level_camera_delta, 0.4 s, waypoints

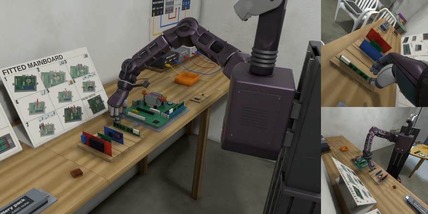R -129 587 1100, 4 100 6, -55 7 -83, 15, tips 13 25 105, 20 53 105, 5 53 105, -8 34 55, -18 33 50. Base. Camera 651, 2 43 90, 100 -5 0

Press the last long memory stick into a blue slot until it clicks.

R500503499500500500502t500499500i500501500m500501500r500500500l500500500 B500500500
